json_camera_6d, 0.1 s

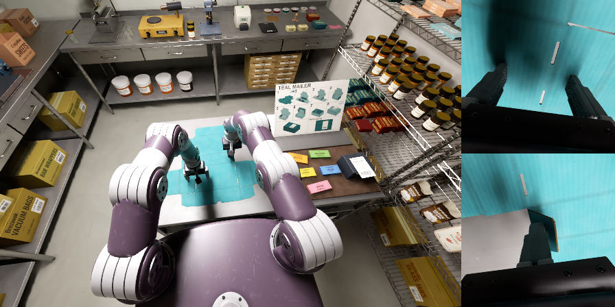R 7 0 1012, 0 56 83, -99 11 -8, 0. L -170 126 972, 0 56 83, -99 13 -9, 90. Base. Head -8 56. Camera 891, 0 -56 -83
{"right": {"position": [0.007, 0.000, 1.012], "rotation": [0.136, 0.820, -0.555, -0.991, 0.113, -0.075], "gripper": 0.000}, "left": {"position": [-0.170, 0.126, 0.972], "rotation": [0.158, 0.817, -0.554, -0.987, 0.131, -0.088], "gripper": 0.090}, "base": [0.000, 0.000, 0.000], "head": [-0.141, 0.978]}

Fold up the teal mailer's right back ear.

{"right": {"position": [-0.007, 0.010, 1.026], "rotation": [0.136, 0.821, -0.555, -0.991, 0.113, -0.075], "gripper": 0.000}, "left": {"position": [-0.171, 0.134, 0.983], "rotation": [0.158, 0.816, -0.557, -0.987, 0.129, -0.092], "gripper": 0.090}, "base": [0.000, 0.000, 0.000], "head": [-0.140, 0.978]}
